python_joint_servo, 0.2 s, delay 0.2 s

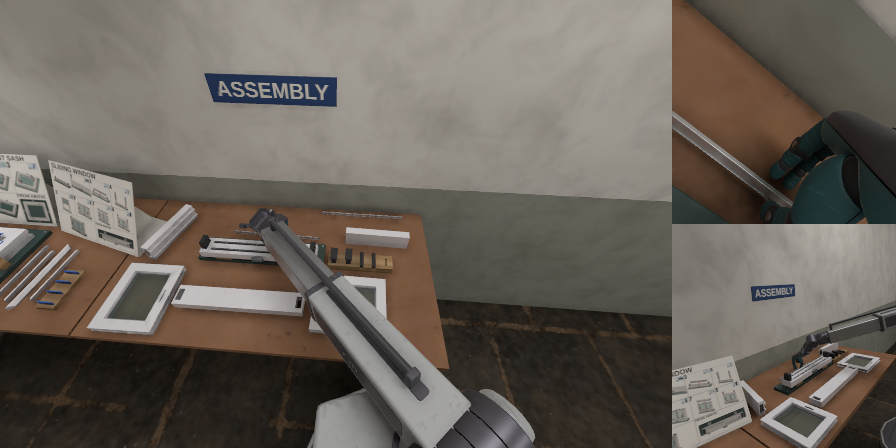R joints -40 77 277 -30 -50 55, 726 491 19, 1 1 -100, 100 -1 1, 20, tips 15 30 122, 24 65 123, 6 65 123, -9 31 78, -18 32 71. Torso joints 694. Base. Head 5 48. Camera 32 180 873, 67 6 -74, 9 -100 0
arm.servo_j([-0.699, 1.337, 0.277, -0.528, -0.881, 0.957])
arm.gripper.move(0.020)
arm.move_thumb(0.015, 0.030, 0.122)
arm.move_index(0.024, 0.065, 0.123)
arm.move_middle(0.006, 0.065, 0.123)
arm.move_ring(-0.009, 0.031, 0.078)
arm.move_little(-0.018, 0.032, 0.071)
torso.move(0.694)
base.move(0.000, 0.000, 0.000)
head.move(0.085, 0.838)

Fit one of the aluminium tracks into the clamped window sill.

arm.gripper.move(0.009)
arm.move_thumb(0.015, 0.036, 0.122)
arm.move_index(0.024, 0.059, 0.122)
arm.move_middle(0.006, 0.059, 0.123)
arm.move_little(-0.018, 0.032, 0.070)
